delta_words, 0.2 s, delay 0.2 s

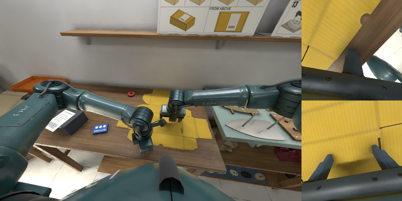R 110 459 356, 3 96 28, 99 0 -12, 90. L -26 464 199, 1 100 -1, 25 -1 -97, 0. Base. Head 8 42. Camera 476, 0 67 74, 100 0 0

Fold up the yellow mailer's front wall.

R down 18 tipnear 1 close 1 L right 1 down 1 away 6 tipaway 0 open 1 B500500500
